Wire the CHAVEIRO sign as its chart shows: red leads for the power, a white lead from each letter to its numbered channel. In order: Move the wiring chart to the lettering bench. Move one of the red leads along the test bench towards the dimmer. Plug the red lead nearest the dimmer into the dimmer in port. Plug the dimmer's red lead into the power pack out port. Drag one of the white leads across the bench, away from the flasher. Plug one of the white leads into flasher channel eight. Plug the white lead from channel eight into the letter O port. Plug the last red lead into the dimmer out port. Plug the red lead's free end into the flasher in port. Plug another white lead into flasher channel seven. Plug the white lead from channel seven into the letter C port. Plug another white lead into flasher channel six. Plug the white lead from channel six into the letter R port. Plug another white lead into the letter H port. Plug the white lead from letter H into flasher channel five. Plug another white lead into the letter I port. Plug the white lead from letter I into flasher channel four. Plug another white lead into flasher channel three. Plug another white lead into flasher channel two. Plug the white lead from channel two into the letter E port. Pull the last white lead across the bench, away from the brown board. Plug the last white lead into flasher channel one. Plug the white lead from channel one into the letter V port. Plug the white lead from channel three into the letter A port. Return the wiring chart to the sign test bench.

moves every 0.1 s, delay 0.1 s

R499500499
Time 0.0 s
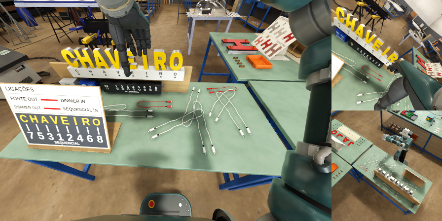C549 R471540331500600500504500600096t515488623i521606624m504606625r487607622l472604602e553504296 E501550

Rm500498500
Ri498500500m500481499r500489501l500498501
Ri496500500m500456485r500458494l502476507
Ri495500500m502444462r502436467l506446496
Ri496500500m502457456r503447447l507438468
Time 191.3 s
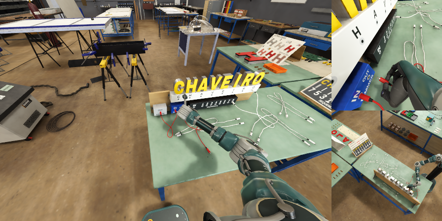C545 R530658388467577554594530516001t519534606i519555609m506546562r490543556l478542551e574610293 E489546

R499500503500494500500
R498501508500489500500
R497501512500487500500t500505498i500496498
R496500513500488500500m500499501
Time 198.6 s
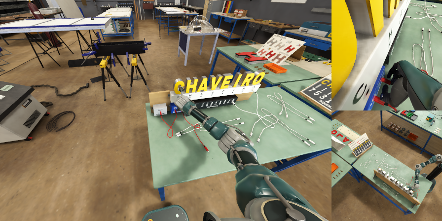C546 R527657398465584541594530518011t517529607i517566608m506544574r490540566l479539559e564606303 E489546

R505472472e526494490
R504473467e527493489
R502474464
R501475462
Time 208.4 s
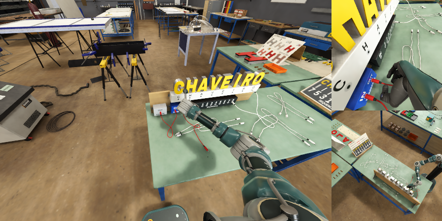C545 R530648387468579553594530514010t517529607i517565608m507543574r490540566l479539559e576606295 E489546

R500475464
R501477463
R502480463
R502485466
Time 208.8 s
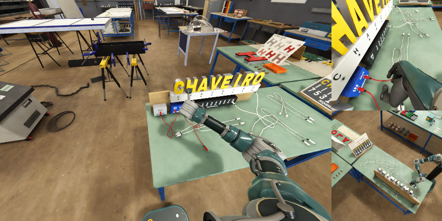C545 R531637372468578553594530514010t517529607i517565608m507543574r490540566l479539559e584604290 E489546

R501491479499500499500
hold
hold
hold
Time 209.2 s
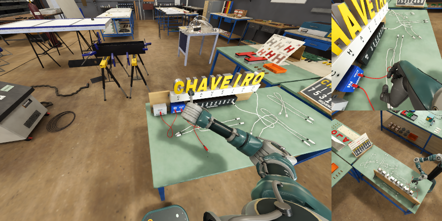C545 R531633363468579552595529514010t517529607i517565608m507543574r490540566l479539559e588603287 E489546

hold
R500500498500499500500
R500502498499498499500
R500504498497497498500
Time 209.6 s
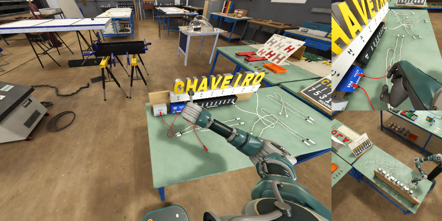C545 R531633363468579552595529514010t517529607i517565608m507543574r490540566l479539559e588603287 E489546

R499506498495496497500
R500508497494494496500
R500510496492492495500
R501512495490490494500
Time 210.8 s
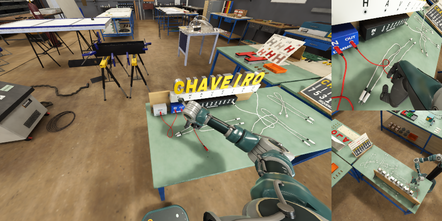C545 R534651354475597492584525547010t517529607i517565608m507543574r490540566l479539559e587602289 E489546

R505514485480476498500
R506513484480476499500
R507513484479475501500
R507511484479474503500
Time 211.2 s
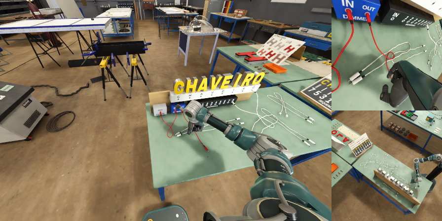C545 R537657346486589457565541564010t517529607i517565608m507543574r490540566l479539559e586601291 E489546

R507508485479473506500
R507506485479473508500
R508505486480473510500
R508504487481473512500
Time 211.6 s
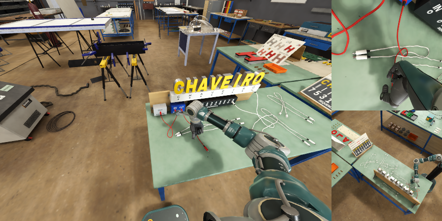C545 R541660339502570428534567566010t517529607i517565608m507543574r490540566l479539559e585600293 E489546

R508502488482473514500
R509501489484474516500
R509500491485475517500e497497505
R508500493486475519500e497496506
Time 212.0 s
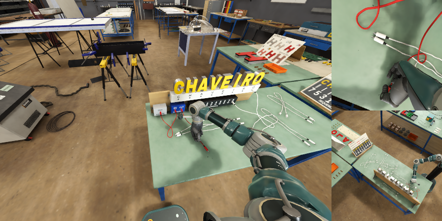C545 R545661333521551417493586551010t517529607i517565608m507543574r490540566l479539559e583600294 E489546

R507499495488476520500e496497506
R508499495489478521500e497498504
R507499497491479522500e497497504
R507500498493480523500e496498504
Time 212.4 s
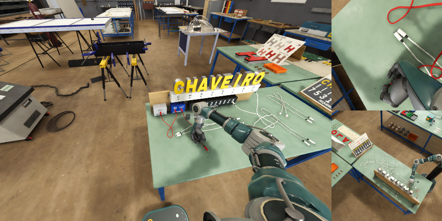C545 R550661331536544418453585525010t517529607i517565608m507543574r490540566l479539559e582599296 E489546

R506500499494482523500e496498504
R506500500496484523500e497498504
R505500502498485523500e497498504
R504500502499486522500e496498504
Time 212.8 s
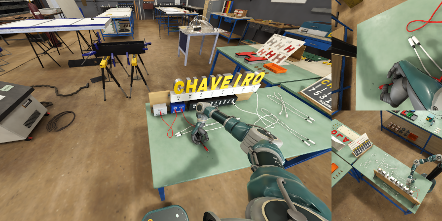C545 R553661331541551424423564501010t517529607i517565608m507543574r490540566l479539559e581598298 E489546

R503500502500487521500e496498504
R503500502501488520500
R502500502502489518500e497499503
R502501502502491517500
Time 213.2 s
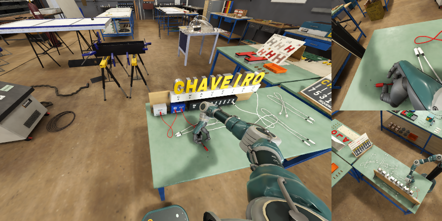C545 R554662333537564432408536484010t517529607i517565608m507543574r490540566l479539559e580597299 E489546

R501500503502492516500e496498504
R500500502503493514500
R500499502503495512500
R501500502503496511500e497498503
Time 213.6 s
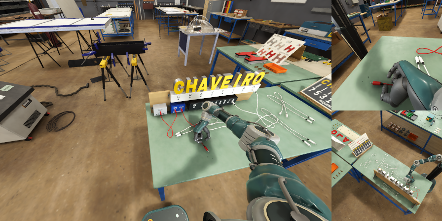C545 R555663335528574439405514473010t517529607i517565608m507543574r490540566l479539559e580596300 E489546

R500500501503496509500
R500499501502497506500
R499499500501498504500
R499499500501499503500
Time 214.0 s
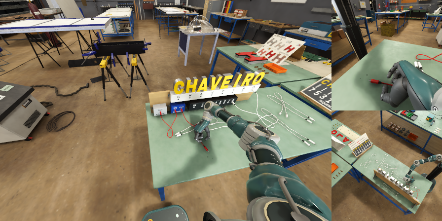C545 R555663336521580443405502468010t517529607i517565608m507543574r490540566l479539559e579596300 E489546

hold
hold
hold
R501500491500499500500
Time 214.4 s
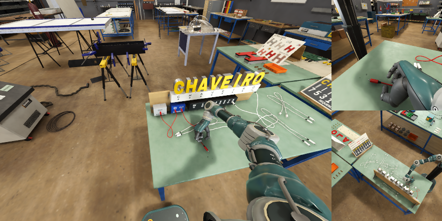C545 R555663337519581444405500468010t517529607i517565608m507543574r490540566l479539559e579596300 E489546

R502500483500498500500
R503501479500497500500
R503504480500496500500
R502509485500496500500
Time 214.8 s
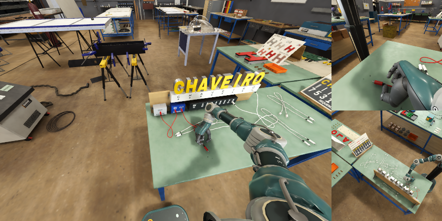C545 R556664331521581445406500465010t517529607i517565608m507543574r490540566l479539559e584596296 E489546

R501513491500496500500
R500513495500497500500
R500511497
R500506498
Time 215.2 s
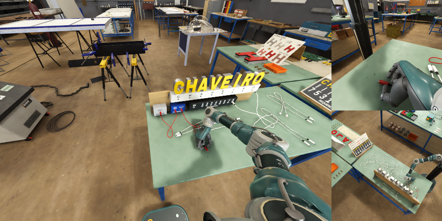C545 R557669327523581446408500460010t517529607i517565608m507543574r490540566l479539559e584598295 E489546

hold
hold
R499501498500500499500t500505500i501494500
hold
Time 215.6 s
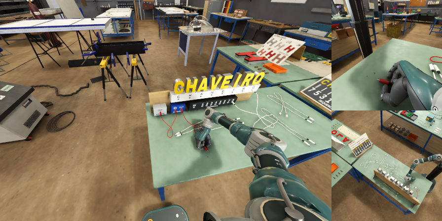C545 R557670327523581446409499459010t517529607i517565608m507543574r490540566l479539559e583599295 E489546

hold
Ri501494500
Ri501494500
Rt500501500
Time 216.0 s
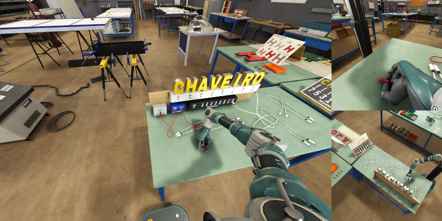C545 R557670327523581447409500460002t518534607i519558609m507543574r490540566l479539559e584599295 E489546

Rt500501499i500497498
Rt501505497i501494496m500500497r500500498l500500498
Rt501509496i501491495r500500497
Rt501509496m500500497l500500497
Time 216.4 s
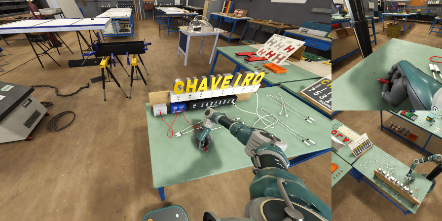C545 R557670327523581447409500460001t518534606i519556608m507544573r490540565l479539558e584599295 E489546

Rm500500497r500500497
R501501499m500500497r500500497l501501498
R501499499m500500497r500500497l501501498
R500496498i502491495m500500497r500500497l500501498e501495502
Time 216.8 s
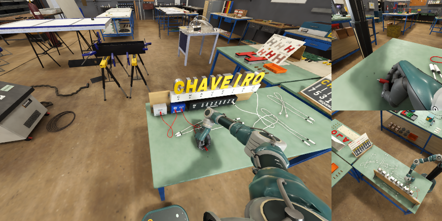C545 R557670327523581447409500459000t518534606i519555608m507544569r490540562l479540556e584599295 E489546

R500490498
R499485499t500506497i501494496m500500497r500500497l500500498
R499480499t500504498i500495497m500500497
R499475499m500501498r500501498l500501498
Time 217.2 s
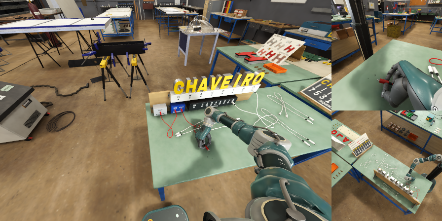C545 R557666327524581446409500459000t517534606i519555608m507544566r490540559l479540553e585596294 E489546

R499478498
R499488498t501504498r499502500l500501500
hold
hold
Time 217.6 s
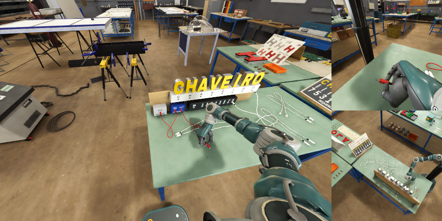C545 R557659327524581447409500459001t517534606i519555608m507545564r490541558l478541552e589593293 E489546

hold
R499487501500504500500
R500475502500508500500
R501473504500512499500
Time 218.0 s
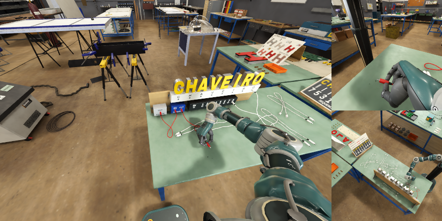C545 R557656328522581445407500463001t518534606i519555608m507545564r490542558l478542552e589593293 E489546

R500478505500516499500
R499482507500518498500
R500485507500518498500
R500487507500518499500
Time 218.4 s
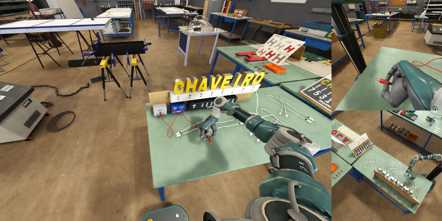C545 R556647331511581442401503486001t518534606i519555608m507545564r490542558l478542552e594588290 E489546

R501488508500519499500
R500489508501519498500
R500490508500519498500
R500491509500518499500e509491492
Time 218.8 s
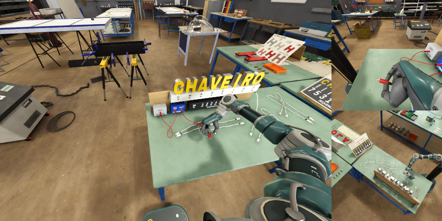C545 R556642334496581441401505513001t518534606i519555608m507545564r490542558l478542552e599585285 E489546

R500492509500518499500
R500493509500519498500
R500494509500519498500
R500494509500518499500
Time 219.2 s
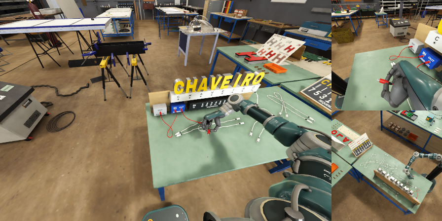C545 R556639339482581444409508540001t518534606i519555608m507545564r490542558l478542552e603582281 E489546

R500494509499518499500
R500495509499519499500
R500496510499519499500
R500496509499518499500
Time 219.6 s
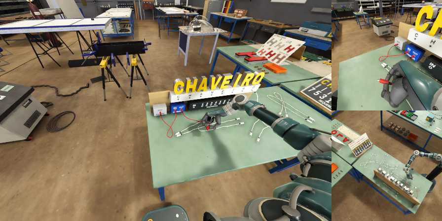C545 R556637344469580449423510563001t518534606i519555608m507545564r490542558l478542552e606579277 E489546

R499497509499518499500
R500497509500519499500
R500498509499519499500
R500498510499518499500
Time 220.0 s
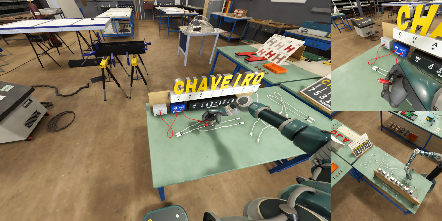C545 R556637349457580458444512582001t518534606i519555608m507545564r490542558l478542552e609576273 E489546

R499498510499518499500
R499498509499519499500
R499499509499519500500
R500500510499518500500
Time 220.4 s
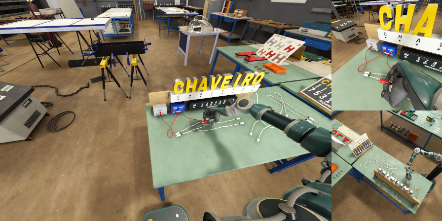C545 R556636354448580470469515594001t518534606i519555608m507545564r490542558l478542552e611573270 E489546

R500500510499518499500
R499500510498519499500
R499500510498519500500
R499501510499518500500
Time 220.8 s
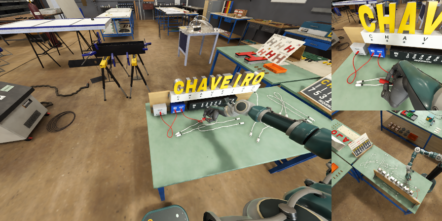C545 R556637359442580483495518598001t518534606i519555608m507545564r490542558l478542552e611571268 E489546

R499501510499518500500
R498501510499519501500
R497502510498519501500
R498503510498518501500
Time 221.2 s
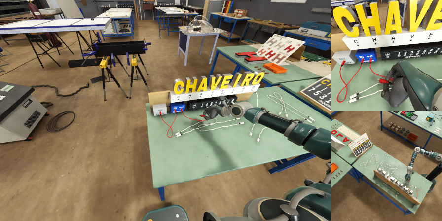C545 R556638365439579498522520596001t518534606i519555608m507545564r490542558l478542552e611570268 E489546

R498503510498518500500e497504506
R498504510498519500500e496504508
R498504511499519501500
R498505511499519501500
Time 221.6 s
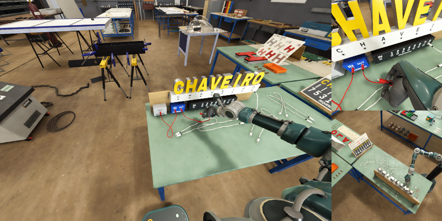C545 R556639371440579513547522585001t518534606i519555608m507545564r490542558l478542552e610572271 E489546

R498505511498518501500
R499506511498518501500
R499507511499519501500
R498507511500519501500m500500501
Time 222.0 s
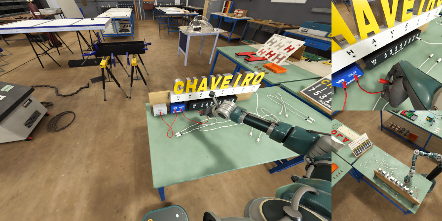C545 R556642377444579527568525569001t518534606i519555608m507545564r490542558l478542552e607577275 E489546

R498507511500519501500
R498509511499519501500
R498510512499518501500
R498511512499518501500
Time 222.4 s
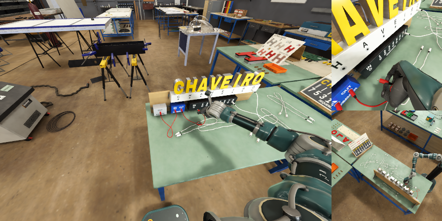C545 R556646383452578541584527547001t518534606i519555608m507544565r490542558l478542552e602584281 E489546

R498511511499517501500
R498507506500511501500
hold
hold
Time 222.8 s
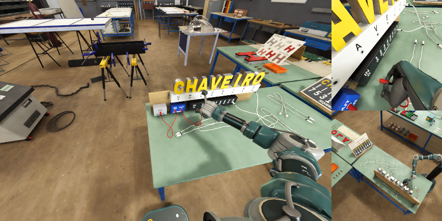C545 R556649387460577549591528529001t518534606i519555608m507544565r490542558l478542552e596590286 E489546

hold
R499500500500501500500
R498506505500507500500e492504508
R498513510500512501500
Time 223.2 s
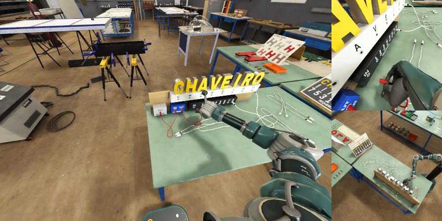C545 R556650387461577550592529528001t518534606i519555608m507544565r490542558l478542552e596590286 E489546

R497520512499510501500
R498522511499506500500
R499514506
R499504500501501500500
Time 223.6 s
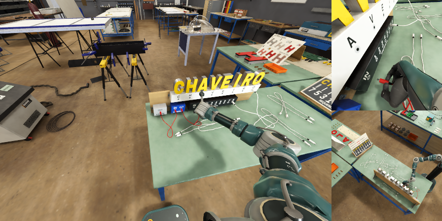C545 R556658392467578554594529516001t518534606i519555608m507544565r490542558l478542552e589595291 E489546

Rt500504498
hold
hold
R499499503498500500500
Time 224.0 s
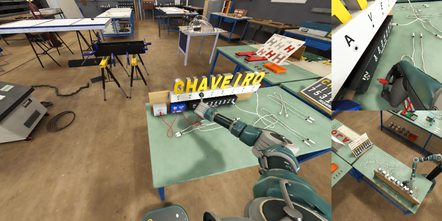C545 R556658392467577554594529515001t518534606i519555608m507544565r490542558l478542552e588596292 E489546

R497499507496499499500
R496498511496499499500
R496498513496499499500
R497499511497500499500
